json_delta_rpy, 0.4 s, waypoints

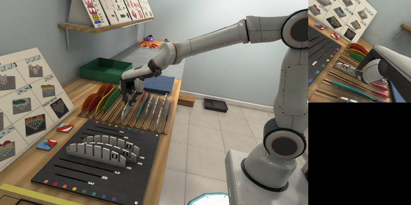R 669 -94 888, 9 0 -100, 100 -1 9, 0, tips 22 56 176, 24 76 178, 9 61 100, -14 57 89, -30 56 81. Base. Camera 407 641 1302, 17 -87 -46, -96 -25 12

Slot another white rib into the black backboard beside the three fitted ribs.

{"arm": {"position": {"x": -0.3, "y": -0.4, "z": 3.1}, "rotation": {"roll": 0.0, "pitch": -0.2, "yaw": 0.0}, "thumb": {"thumb_x": 1.5, "thumb_y": 13.4, "thumb_z": -4.8}, "index": {"index_x": 2.2, "index_y": -14.8, "index_z": -5.8}, "middle": {"middle_x": 0.0, "middle_y": 0.3, "middle_z": -7.1}, "ring": {"ring_x": 0.1, "ring_y": 1.2, "ring_z": -6.7}, "little": {"little_x": -0.1, "little_y": 1.7, "little_z": -5.4}}, "base": {"forward": 0.0, "left": 0.1, "turn_left": 0.0}}
